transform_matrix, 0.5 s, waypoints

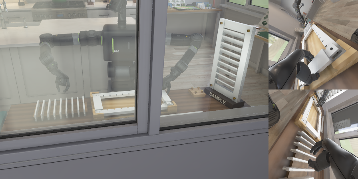R 447 -382 907, 42 -5 -91, 13 99 0, 23, tips 15 28 124, 24 65 125, 7 66 125, -10 40 66, -22 39 59. L 373 283 842, 33 -9 -94, -19 97 -16, 43, tips 15 -19 124, 24 -77 125, 6 -77 125, -10 -43 56, -22 -42 51. Base. Camera 1938 30 1653, -89 3 -45, 3 100 1
right matrix: -0.899 0.129 0.419 0.447 0.117 0.992 -0.055 -0.382 -0.423 0.000 -0.906 0.907; gripper: 0.023; thumb: 0.015 0.028 0.124; index: 0.024 0.065 0.125; middle: 0.007 0.066 0.125; ring: -0.010 0.040 0.066; little: -0.022 0.039 0.059
left matrix: -0.927 -0.187 0.326 0.373 -0.226 0.970 -0.089 0.283 -0.299 -0.156 -0.941 0.842; gripper: 0.043; thumb: 0.015 -0.019 0.124; index: 0.024 -0.077 0.125; middle: 0.006 -0.077 0.125; ring: -0.010 -0.043 0.056; little: -0.022 -0.042 0.051
base: 0.000 0.000 0.000

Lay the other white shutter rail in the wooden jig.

right matrix: -0.899 0.129 0.419 0.447 0.117 0.992 -0.055 -0.382 -0.422 0.000 -0.906 0.908; index: 0.024 0.066 0.126; middle: 0.006 0.066 0.126; ring: -0.010 0.041 0.065; little: -0.021 0.039 0.059
left matrix: -0.925 -0.182 0.334 0.374 -0.220 0.972 -0.078 0.287 -0.310 -0.145 -0.940 0.836; gripper: 0.028; thumb: 0.019 -0.060 0.109; index: 0.021 -0.055 0.120; middle: 0.005 -0.055 0.118; ring: -0.010 -0.044 0.055; little: -0.021 -0.041 0.052
